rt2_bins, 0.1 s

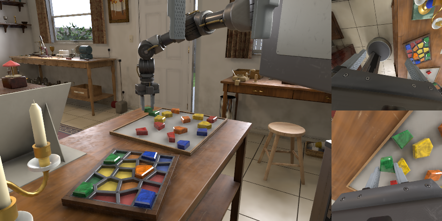R 392 -708 78, 1 0 -100, -97 -25 0, 39. L 400 148 418, 0 0 -100, 49 -87 0, 110. Base. Camera 506 419 406, -17 -94 -29, -98 18 0

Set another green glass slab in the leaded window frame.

0 134 144 131 128 128 149 187 128 128 128 128 128 128 0 128 128 128
